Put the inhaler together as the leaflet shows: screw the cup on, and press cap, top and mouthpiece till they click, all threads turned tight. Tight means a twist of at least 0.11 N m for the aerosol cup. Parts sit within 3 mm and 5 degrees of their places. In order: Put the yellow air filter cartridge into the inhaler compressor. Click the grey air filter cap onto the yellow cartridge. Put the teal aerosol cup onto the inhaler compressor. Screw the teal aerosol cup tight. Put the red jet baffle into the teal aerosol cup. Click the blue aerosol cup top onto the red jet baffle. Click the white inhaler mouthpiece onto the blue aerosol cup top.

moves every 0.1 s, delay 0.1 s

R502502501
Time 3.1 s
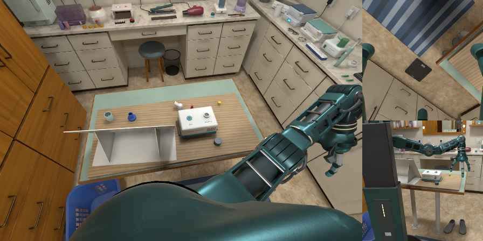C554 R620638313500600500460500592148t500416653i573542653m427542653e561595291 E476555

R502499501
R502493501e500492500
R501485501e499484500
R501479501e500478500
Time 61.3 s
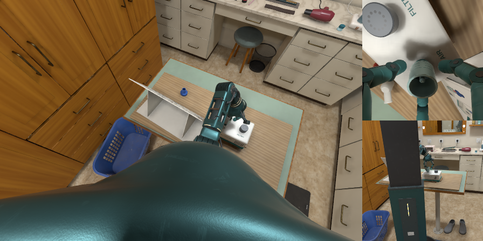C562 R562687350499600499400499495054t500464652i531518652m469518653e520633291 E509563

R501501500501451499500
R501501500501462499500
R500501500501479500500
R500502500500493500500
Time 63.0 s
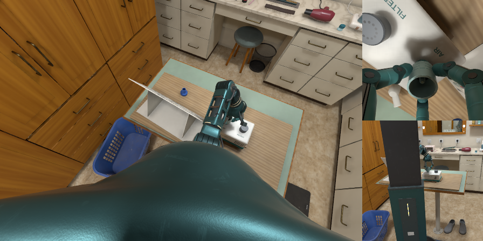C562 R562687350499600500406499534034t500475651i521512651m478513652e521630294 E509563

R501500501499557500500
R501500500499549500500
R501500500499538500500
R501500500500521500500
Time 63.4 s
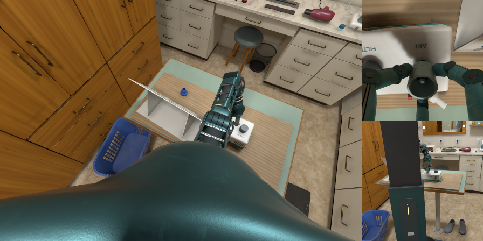C562 R562687350500600500461500592034t500475651i521512651m478513652e529617307 E509563

R501500500500507500500
hold
hold
Rt500510496i487492494m515491493
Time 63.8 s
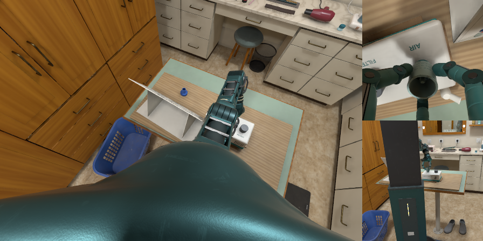C562 R562687350500600500479500598034t500475651i522512651m478513652e531612310 E509563

R500500500501498500500t500504499i495497498m505497498
R500500500501495500500t500499500i501500500m499500500
R500501500500490500500t500499500
R500501501500471500500t500498500i501501500m499501500
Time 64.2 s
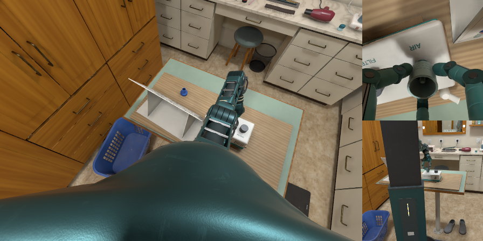C562 R562687350500600500476500597036t500474652i523513652m477513652e531614309 E509563

R500502501500452500500t500498500i501501500m499501500
R500502500500444500500t500494500i505503500m495503500
R500501500500442500500t500493500i508504500m494504500
R500501500500441500500i506503500
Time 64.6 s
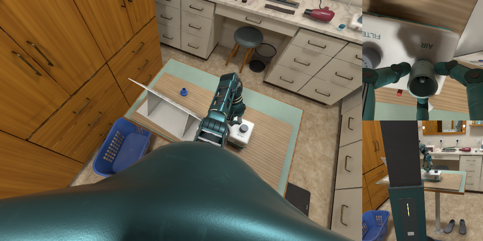C562 R562687350499600500425500567042t500470652i525514652m475515652e524624301 E509563

R500502499500441500500m497502500
R500502499501441500500
R500501499501443500500
R500501500501451499500
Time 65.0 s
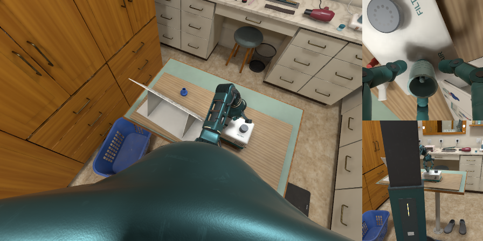C562 R562687350499600499401499485054t500465652i531518652m469518652e519635287 E509563

R501501500501462499500
R501502500501478500500
hold
hold
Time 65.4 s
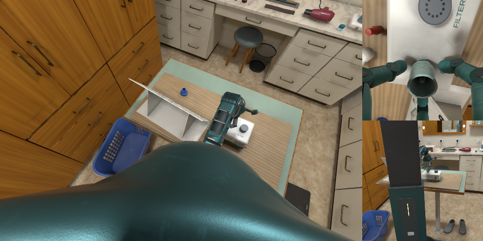C562 R563687350500600500425500434054t500465652i531518652m469518652e519638280 E509563

R500501501
Rt500502500i498499500m502499500
Rt500507500i493496500m507496500
R500501500500502500500t500511500i490494500m510494500
R500501500500504500500t500511500i490494500m510494500
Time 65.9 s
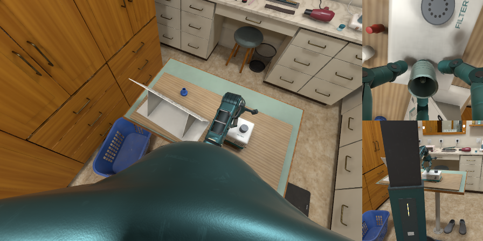C562 R563687350500600500425500434049t500467652i529517652m471517652e519638280 E509563

R499501500500510500500t500501500i497498499m503498499
R499502500499529500500t500504498i493496497m509495496
R499502500499547501500t500510495i486492493m515491492
R500502500500556500500t500514494i484491492m517490491
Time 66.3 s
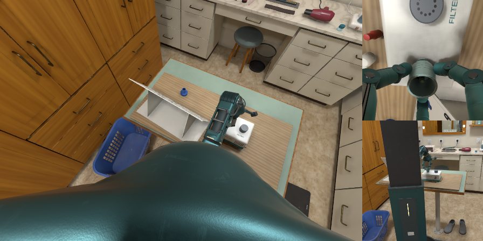C562 R562687350500600500413500451036t500473652i523513652m477513652e519638282 E509563

R500501500500559500500t500515494i483490491m518489490
R500501501499560500500t500514494
R500501501499559500500m518489491
R500501501500558500500
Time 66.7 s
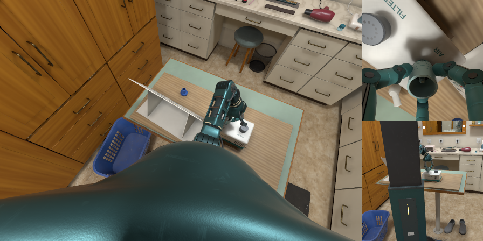C562 R562687350499600501403499524034t500475651i521512651m478513652e521630295 E509563

R500501501500557500500
R501500500499550500500
R501500500499539500500
R501500500500522500500
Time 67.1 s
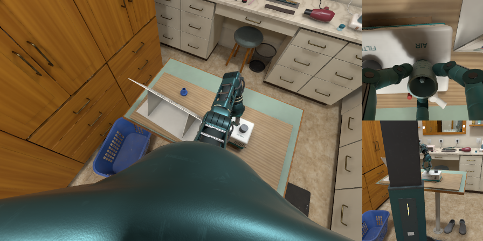C562 R562687350500600500460500592034t500475651i521512651m478513652e529617307 E509563

R501500500500509500500
hold
hold
hold
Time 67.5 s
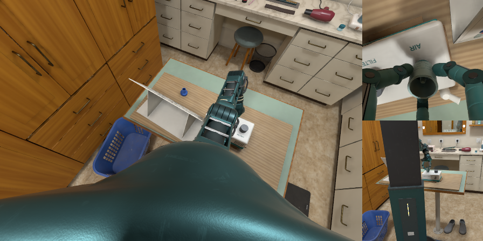C562 R562687350500600500478500597034t500475651i522513651m478513652e531613310 E509563

hold
Rt500506497i491495496m510494496
R501501501500503500500t500499500i499500500m501500500
R501500501i501500500m499500500
R500499501500500500500t500499500i501500500m499501500
R500497501500492500500t500498500i501500500m498501500
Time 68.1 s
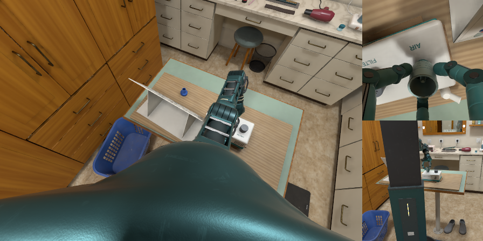C562 R563687350500600500479500598036t500474651i523513652m477513652e532612310 E509563

R500494500500481500500t500498500i501501500m498501500
R500489500500470500500t500491500i507504500m493504500
R500484499500464500500t500492501i508505500m493504500
R503481497500471500500i506504500
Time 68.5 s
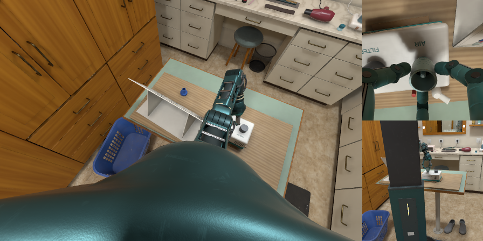C562 R563683350500600500454500589044t500470652i526515652m474515652e528619306 E509563

R507481494500483500500t500497500
R519486489500493500500t500498500
R531492485500500500500
R542500482499504500500
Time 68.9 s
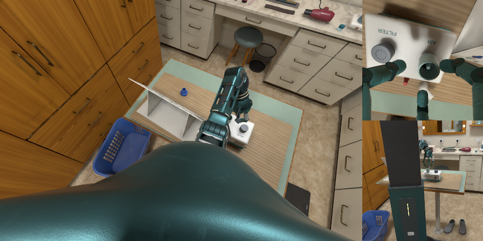C562 R567675347500600501430500572057t500463652i532519652m468518652e527624300 E509563

R546506483500506500500
R539507487500508500500
R527506491500508500500
R513504496500505499500
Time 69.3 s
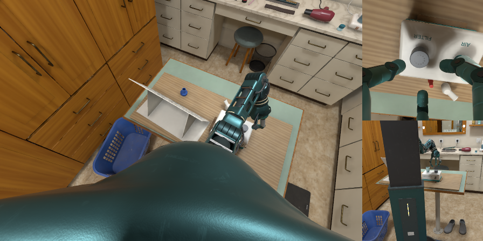C562 R584676340499600500436500577058t500463652i532519652m468518652e536621299 E509563

R503502499
hold
hold
B501500500
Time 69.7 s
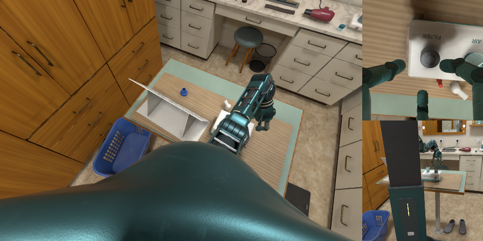C562 R587677339500600500440500580058t500463652i532519652m468518652e539619299 E509563

B508500496
B521500490
B535499484
B547499480
